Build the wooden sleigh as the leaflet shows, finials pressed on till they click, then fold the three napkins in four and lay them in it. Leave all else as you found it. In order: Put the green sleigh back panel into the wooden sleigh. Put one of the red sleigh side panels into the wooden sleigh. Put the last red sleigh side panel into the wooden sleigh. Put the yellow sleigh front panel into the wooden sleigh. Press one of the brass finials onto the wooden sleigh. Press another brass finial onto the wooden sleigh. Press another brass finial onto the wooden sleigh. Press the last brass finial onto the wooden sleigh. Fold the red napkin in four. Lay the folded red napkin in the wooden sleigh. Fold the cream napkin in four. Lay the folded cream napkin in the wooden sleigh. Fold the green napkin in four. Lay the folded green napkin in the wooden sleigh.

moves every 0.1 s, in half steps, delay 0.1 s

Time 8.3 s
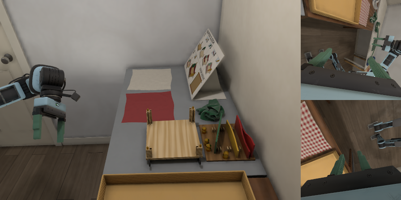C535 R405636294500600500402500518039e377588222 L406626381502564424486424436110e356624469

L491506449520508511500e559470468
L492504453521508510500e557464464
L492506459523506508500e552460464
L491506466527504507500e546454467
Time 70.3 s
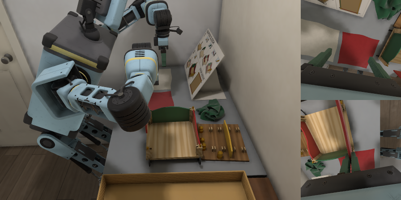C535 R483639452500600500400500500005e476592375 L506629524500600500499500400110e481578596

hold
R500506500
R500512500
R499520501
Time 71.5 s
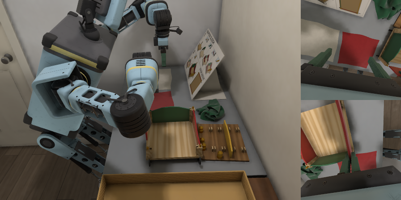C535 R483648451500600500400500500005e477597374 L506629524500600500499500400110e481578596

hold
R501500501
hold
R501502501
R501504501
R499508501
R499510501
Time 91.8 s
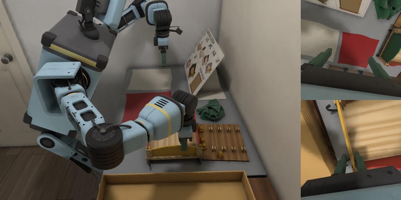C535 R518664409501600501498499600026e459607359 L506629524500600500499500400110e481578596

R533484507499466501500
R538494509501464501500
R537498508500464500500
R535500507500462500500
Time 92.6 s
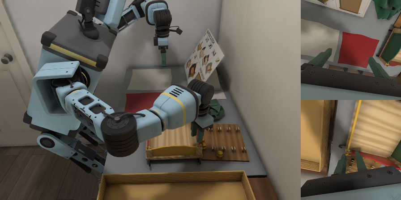C535 R533660413499600500448500586026e471606368 L506629524500600500499500400110e481578596

R535498507500462500500
R535498507500464500500
R537498508500464500500
R538500509501464499500
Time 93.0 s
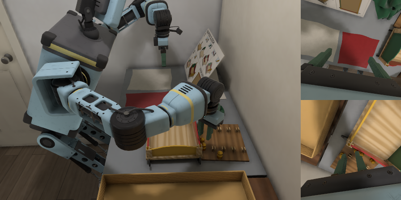C535 R541659414499600500427499568026e477606374 L506629524500600500499500400110e481578596

R538504509501464499500
R540510511499462499500
R543512514499462499500
R544512515500464500500
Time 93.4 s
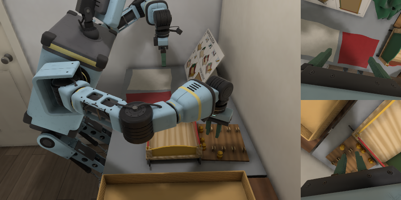C535 R549661416499600500411500545026e482607381 L506629524500600500499500400110e481578596

R543512514500464500500
R541514515500462500500
R537522514501466499500
R530542509501474499500
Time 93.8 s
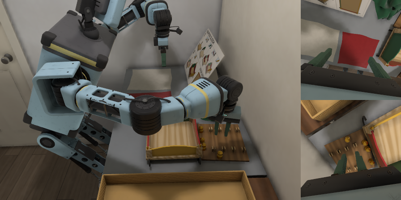C535 R558663420499600500402499519026e488609391 L506629524500600500499500400110e481578596

R518552504500484500500
R509548503
R501532501
R500514500
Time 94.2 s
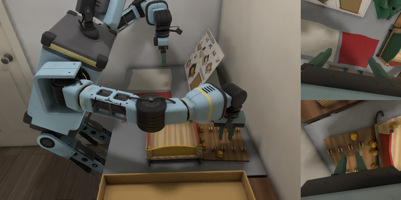C535 R562673421499600500400499510026e490613395 L506629524500600500499500400110e481578596

hold
hold
R500506500e500510494 Le501506499
R500514500499500499497
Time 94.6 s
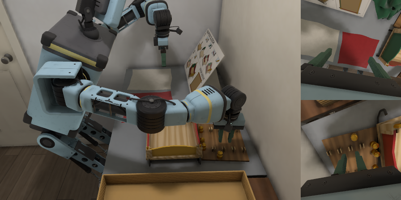C535 R562674421499600500400499510026e490614394 L506629524500600500499500400110e481578596

R499522499
R501524499501500499497
R499534499
R500532500
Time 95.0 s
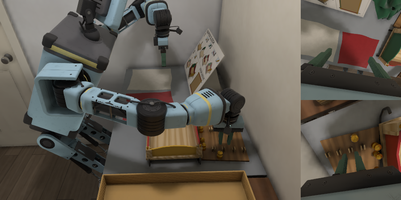C535 R562679420500600500400500510022e489617394 L506629524500600500499500400110e481578596

R499524499499500499500
R499518499
hold
hold
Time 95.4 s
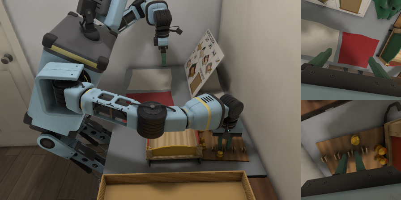C535 R562684420500600500400501510022e489619394 L506629524500600500499500400110e481578596

R501500501500500500497
hold
R500500500500500500497
hold
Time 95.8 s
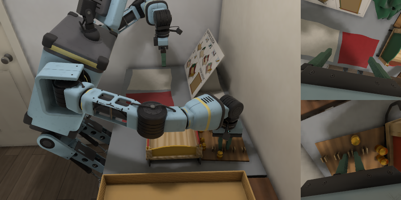C535 R562684420500600500400501510017e489619394 L506629524500600500499500400110e481578596

R500500500500500500497
R500500500
R500500500500500500497
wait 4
R503500500500498500500
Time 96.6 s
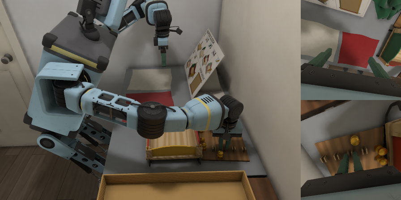C535 R562684420501600500400501510014e489619394 L506629524500600500499500400110e481578596

R504500499
R507500498500498500500
R507500498500498500500
R508500500500498500500
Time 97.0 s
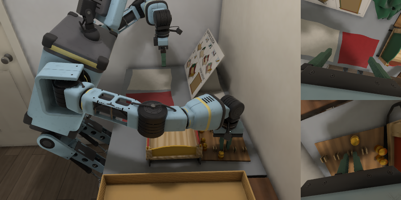C535 R563684420500600500400500508015e490619396 L506629524500600500499500400110e481578596

R510500498500496500500
R508500497
R507500498500498500500
R508500500500498500500
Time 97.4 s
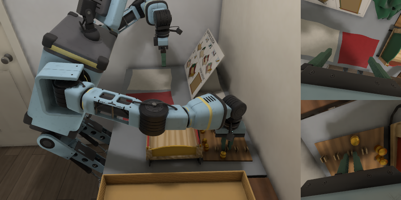C535 R564684420500600500400500506015e491619398 L506629524500600500499500400110e481578596

R510500498500496500500
R510500498
R507500498500498500500
R507500498499496499500
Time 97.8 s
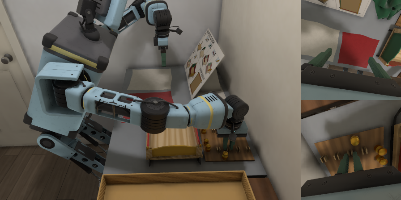C535 R566684419500600500400500504015e492619401 L506629524500600500499500400110e481578596

R507500498
R507500498500498500500
hold
R504500499
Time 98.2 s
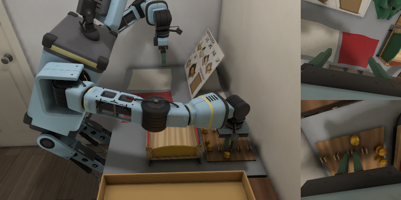C535 R567684419500600500400500502015e492619402 L506629524500600500499500400110e481578596

R503500500
hold
hold
R500500500500500500510
hold
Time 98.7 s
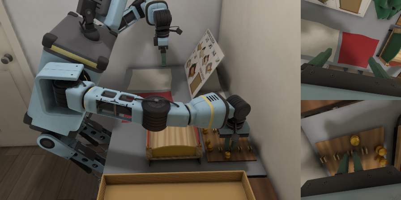C535 R568684419500600500400500502014e493619403 L506629524500600500499500400110e481578596

hold
hold
R500494500
R500484500
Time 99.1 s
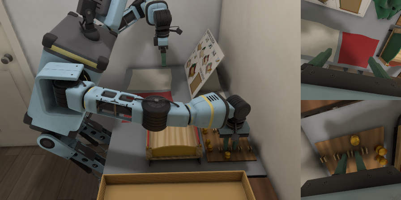C535 R568684419500600500400500502024e493619403 L506629524500600500499500400110e481578596

R499470501500500500503
R494456500
R479456502
R458468503
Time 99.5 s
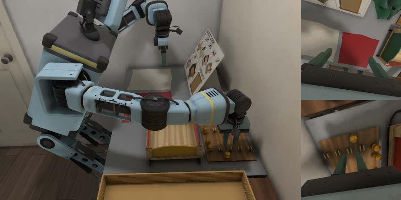C535 R566676419501600500400501502027e491615398 L506629524500600500499500400110e481578596

R442482505
R438486504
R438490504500498500503
R439494505
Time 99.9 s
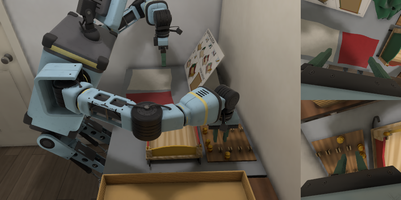C535 R553672420501600499400501501027e484614384 L506629524500600500499500400110e481578596

R453502505501500501500
R475514503
R490518502
hold
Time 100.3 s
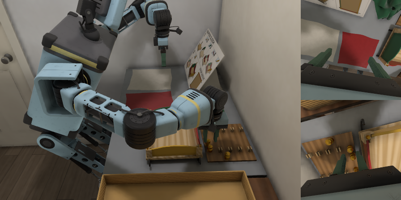C535 R546674421501600500400501501030e481614379 L506629524500600500499500400110e481578596

hold
hold
R503506497
R504512493
R503520491
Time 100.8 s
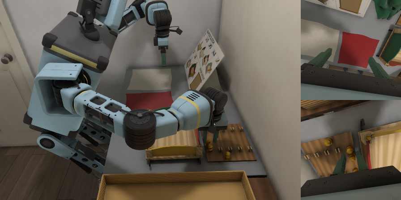C535 R547675420500600500400500501030e481615379 L506629524500600500499500400110e481578596

R503528494
R501532496
R500532500
R500526500
